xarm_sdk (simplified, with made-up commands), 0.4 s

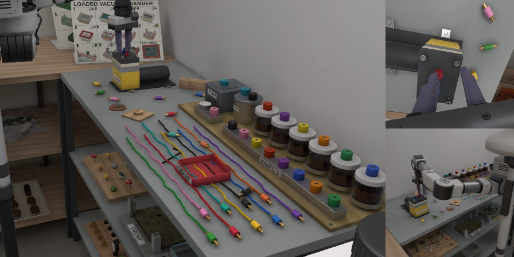R 698 205 167, 0 0 -100, -97 -25 0, 33. Base. Camera -174 -1436 680, 54 73 -41, 82 -58 5
arm.set_servo_cartesian([697.7, 205.2, 167.1, -179.9, -0.3, -75.6])
arm.set_gripper_position(255)
base.move(0.0, 0.0, 0.0)

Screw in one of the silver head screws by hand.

arm.set_servo_cartesian([687.3, 193.4, 156.6, -179.8, -0.1, -53.4])
arm.set_gripper_position(121)
